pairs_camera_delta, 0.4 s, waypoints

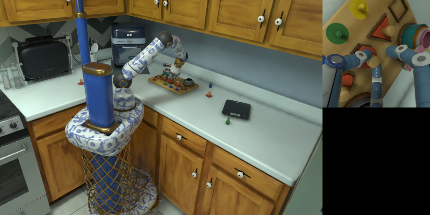R 75 -245 1870, -30 44 84, 51 -67 53, 26, tips 0 -16 146, 23 13 147, -17 12 149. Base. Camera 795, 4 -87 -50

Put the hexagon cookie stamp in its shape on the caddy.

position x=+0 y=+2 z=+1 grip=-15 thumb thumb_x=+0 thumb_y=+3 thumb_z=-1 index index_x=+0 index_y=+0 index_z=+0 middle middle_x=+3 middle_y=-4 middle_z=-1 | base forward=+0 left=+0 turn_left=+0.0
